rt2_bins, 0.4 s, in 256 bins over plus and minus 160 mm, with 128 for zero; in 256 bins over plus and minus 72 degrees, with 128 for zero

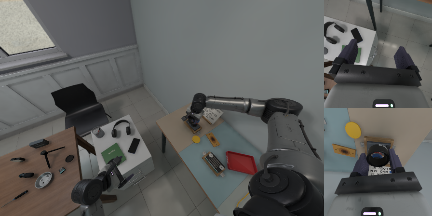R 389 -481 151, 0 0 -100, 99 13 0, 52. L 427 17 163, 13 -68 -72, -98 0 -18, 94. Base. Camera 217 -51 770, 48 -42 -77, -66 -75 0

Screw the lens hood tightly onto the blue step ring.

0 122 95 132 128 128 203 120 128 128 128 128 128 128 0 128 128 128
